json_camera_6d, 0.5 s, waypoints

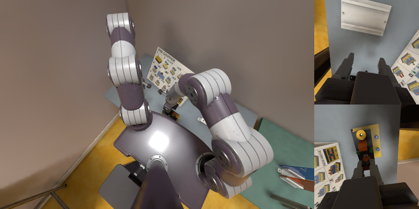R 82 30 776, 0 38 93, -57 76 -31, 19. L -130 -103 869, 0 37 93, 57 -76 31, 66. Base. Camera 913, 0 -38 -92
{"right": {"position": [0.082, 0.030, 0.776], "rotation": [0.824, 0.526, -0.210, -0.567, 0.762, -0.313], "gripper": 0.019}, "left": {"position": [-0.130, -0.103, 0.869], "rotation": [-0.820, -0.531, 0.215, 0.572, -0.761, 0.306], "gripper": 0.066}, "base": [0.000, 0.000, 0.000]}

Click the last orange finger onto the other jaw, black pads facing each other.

{"right": {"position": [0.082, 0.028, 0.783], "rotation": [0.819, 0.532, -0.215, -0.574, 0.757, -0.312], "gripper": 0.000}, "left": {"position": [-0.129, -0.104, 0.869], "rotation": [-0.819, -0.533, 0.212, 0.574, -0.761, 0.304], "gripper": 0.066}, "base": [-0.001, 0.000, 0.000]}
